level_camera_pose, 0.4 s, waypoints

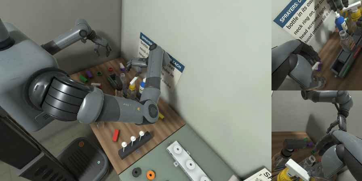R 39 649 688, -25 96 11, -88 -27 38, 41, tips 17 18 124, 26 76 125, 6 76 125, -15 76 121. L -168 654 855, 0 100 0, -98 0 -19, 42, tips 17 -18 123, 26 -76 125, 6 -76 124, -15 -76 121. Base. Camera 907, 7 77 64, 100 -9 0
R510662422475596511412473538041t500500500i500500500m500500500r500500500 L458663464500600500402500481042t500500500i500500500m500500500r500500500 B500500500

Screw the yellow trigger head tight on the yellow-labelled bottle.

R511663415493600503408493540038t500503500i500498500m500496500r500497500 L458664464500600500402500481041i500501500m500501500
